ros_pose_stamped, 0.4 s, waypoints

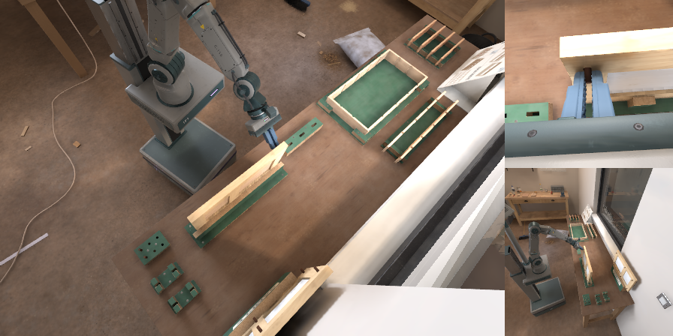R 598 -37 233, 66 -14 -74, -21 -98 0, 6. Base. Camera 756 -457 1041, -19 34 -92, 81 59 5
pose: {position: {x: 0.5983, y: -0.0372, z: 0.2330}, orientation: {x: 0.926, y: -0.099, z: 0.361, w: 0.038}}
gripper: {position: 0.0063}
base: {forward: 0.0000, left: 0.0000, turn_left: 0.000}

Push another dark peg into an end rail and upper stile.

pose: {position: {x: 0.5961, y: -0.0368, z: 0.2339}, orientation: {x: 0.926, y: -0.099, z: 0.361, w: 0.038}}
gripper: {position: 0.0194}
base: {forward: 0.0001, left: 0.0000, turn_left: 0.000}
